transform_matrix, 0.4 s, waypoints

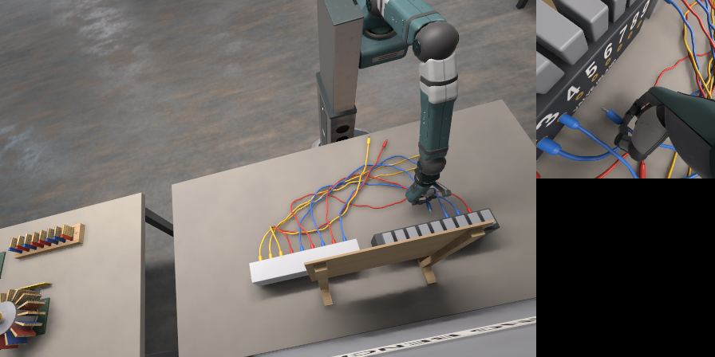R 94 -566 861, 60 -15 -79, -79 1 -61, 0, tips 18 36 107, 19 51 108, 7 45 62. Base. Camera -355 -909 2004, -9 45 -89, 97 -16 -18
matrix: -0.101 -0.794 0.599 0.094 -0.988 0.010 -0.153 -0.566 0.116 -0.607 -0.786 0.861; gripper: 0.000; thumb: 0.018 0.036 0.107; index: 0.019 0.051 0.108; middle: 0.007 0.045 0.062
base: 0.000 0.000 0.000

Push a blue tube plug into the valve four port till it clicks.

matrix: -0.100 -0.796 0.597 0.094 -0.988 0.007 -0.156 -0.581 0.120 -0.606 -0.787 0.859; thumb: 0.018 0.043 0.103; index: 0.020 0.043 0.103; middle: 0.007 0.045 0.063
